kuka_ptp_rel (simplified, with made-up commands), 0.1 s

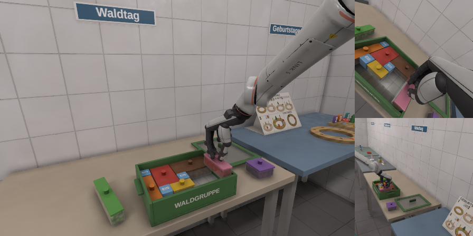R joints 10 11 113 29 32 -64, 640 -23 1003, -1 1 -100, 96 29 -1, 10, tips 22 50 176, 34 80 178, 9 82 178, -14 60 80, -31 60 72. Torso joints 536. Base. Camera 108 294 1329, 92 -27 -27, -29 -96 -3

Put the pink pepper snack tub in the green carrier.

PTP_REL {A1 -0.04, A2 0.67, A3 0.18, A4 1.27, A5 -0.80, A6 -0.95}
GRIP(0.0)
